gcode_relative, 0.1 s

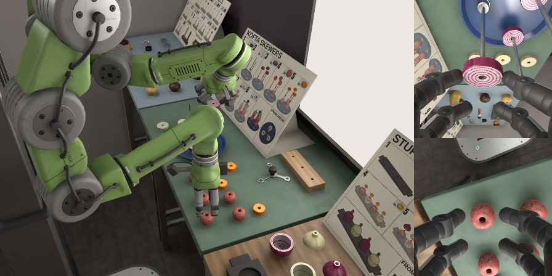R 294 -154 66, -1 0 -100, 34 94 0, 33, tips 18 -25 147, 18 24 146, -18 25 146, -18 -25 146. L 455 150 179, 4 56 -82, -100 8 0, 38, tips 18 26 147, 18 -28 147, -18 -19 145, -18 20 145. Base. Camera 11 -794 795, 33 73 -59, 91 -42 -1

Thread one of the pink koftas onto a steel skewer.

T1 G91 G1 X0.5 Y-0.1 Z-10.1 A-0.2 B-0.3 C0.5 S33.8
T2 G91 G1 X-0.5 Y0.0 Z-6.7 A-0.5 B-0.3 C0.5 S22.6
